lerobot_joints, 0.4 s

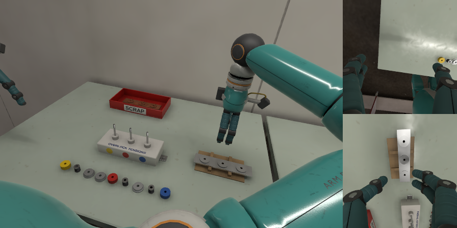R joints 122 92 -73 104 107 -99 -131, 489 -329 129, 0 1 -100, -99 13 0, 48, tips 0 -33 145, 12 32 147, -12 32 147. L joints 150 98 -96 113 -64 101 -44, 430 317 181, 0 0 -100, 0 -100 0, 126, tips 0 75 145, 12 -74 147, -12 -74 147. Torso joints 340. Base. Camera 8 -224 482, 83 9 -55, 15 -99 6
{"right_j1.pos": 121.5, "right_j2.pos": 91.8, "right_j3.pos": -72.7, "right_j4.pos": 104.3, "right_j5.pos": 107.5, "right_j6.pos": -98.7, "right_j7.pos": -130.6, "right_grip.pos": 38, "right_thumb_x.pos": 0.0, "right_thumb_y.pos": -33.1, "right_thumb_z.pos": 145.4, "right_index_x.pos": 11.5, "right_index_y.pos": 31.7, "right_index_z.pos": 146.5, "right_middle_x.pos": -11.5, "right_middle_y.pos": 31.7, "right_middle_z.pos": 146.7, "left_j1.pos": 150.4, "left_j2.pos": 97.7, "left_j3.pos": -95.6, "left_j4.pos": 112.7, "left_j5.pos": -63.7, "left_j6.pos": 100.6, "left_j7.pos": -43.6, "left_grip.pos": 100, "left_thumb_x.pos": 0.0, "left_thumb_y.pos": 75.1, "left_thumb_z.pos": 145.4, "left_index_x.pos": 11.5, "left_index_y.pos": -74.0, "left_index_z.pos": 146.5, "left_middle_x.pos": -11.5, "left_middle_y.pos": -74.0, "left_middle_z.pos": 146.5, "t1.pos": 340.0, "forward.pos": 0.0, "left.pos": 0.0, "turn_left.pos": 0.0}

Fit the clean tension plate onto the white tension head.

{"right_j1.pos": 121.5, "right_j2.pos": 91.5, "right_j3.pos": -72.7, "right_j4.pos": 104.1, "right_j5.pos": 107.4, "right_j6.pos": -98.7, "right_j7.pos": -130.5, "right_grip.pos": 38, "right_thumb_x.pos": 0.0, "right_thumb_y.pos": -33.3, "right_thumb_z.pos": 145.4, "right_index_x.pos": 11.5, "right_index_y.pos": 31.8, "right_index_z.pos": 146.5, "right_middle_x.pos": -11.5, "right_middle_y.pos": 31.8, "right_middle_z.pos": 146.7, "left_j1.pos": 150.3, "left_j2.pos": 97.7, "left_j3.pos": -95.7, "left_j4.pos": 112.5, "left_j5.pos": -63.9, "left_j6.pos": 100.5, "left_j7.pos": -43.9, "left_grip.pos": 100, "left_thumb_x.pos": 0.0, "left_thumb_y.pos": 75.1, "left_thumb_z.pos": 145.4, "left_index_x.pos": 11.5, "left_index_y.pos": -74.0, "left_index_z.pos": 146.5, "left_middle_x.pos": -11.5, "left_middle_y.pos": -74.0, "left_middle_z.pos": 146.5, "t1.pos": 340.0, "forward.pos": -20.9, "left.pos": -20.0, "turn_left.pos": 0.0}
